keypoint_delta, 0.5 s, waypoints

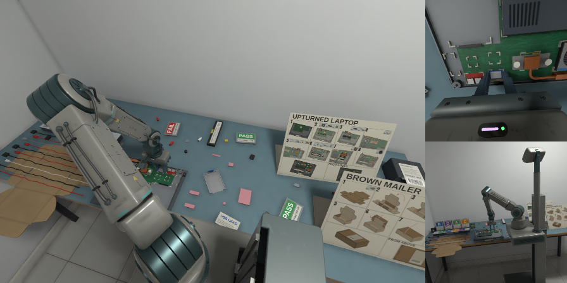R -245 783 517, 0 100 0, -96 0 27, 29. Base. Head -74 49. Camera 816, 0 75 66, 100 0 0

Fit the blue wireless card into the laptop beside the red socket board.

R500501500515500495486500503 B500500500
